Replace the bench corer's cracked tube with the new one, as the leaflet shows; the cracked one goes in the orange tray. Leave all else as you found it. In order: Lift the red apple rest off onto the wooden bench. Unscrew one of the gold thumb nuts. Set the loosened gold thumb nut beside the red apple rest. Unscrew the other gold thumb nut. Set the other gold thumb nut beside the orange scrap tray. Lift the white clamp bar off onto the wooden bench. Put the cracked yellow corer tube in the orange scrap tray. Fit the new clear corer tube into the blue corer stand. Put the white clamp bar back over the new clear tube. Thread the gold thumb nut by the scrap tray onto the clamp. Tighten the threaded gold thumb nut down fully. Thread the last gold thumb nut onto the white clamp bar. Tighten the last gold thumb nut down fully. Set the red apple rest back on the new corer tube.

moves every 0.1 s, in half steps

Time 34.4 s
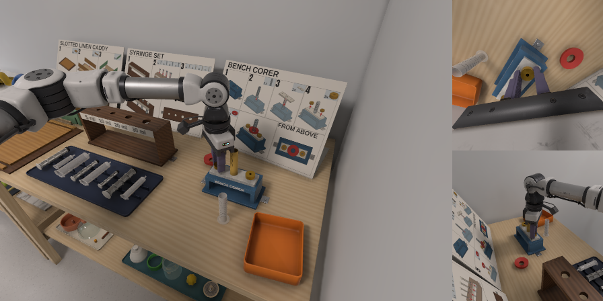C537 R493614383500600500458500591026e403553375

hold
hold
hold
R501500498500452500500
R501500498500406500500
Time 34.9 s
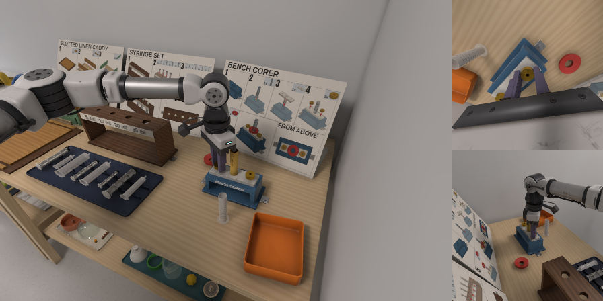C537 R493614383500600500439500579026e403553374

R501500498498388499500
R501500498498388499500
R501500498498388499500
R501500498498388499500
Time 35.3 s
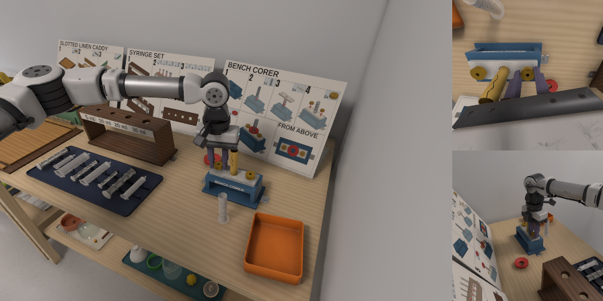C537 R493614384500600500400500508026e404551374

R501500498498388499500
R501500498498386499500
R503500500500386497500
R504500498500388497500
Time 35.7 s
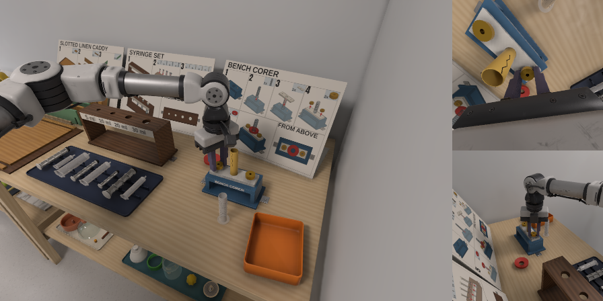C537 R493614383500600500427500431026e404549374

R504500498500388497500
R504500498500388497500
R503500500500386497500
R503500500498386499500
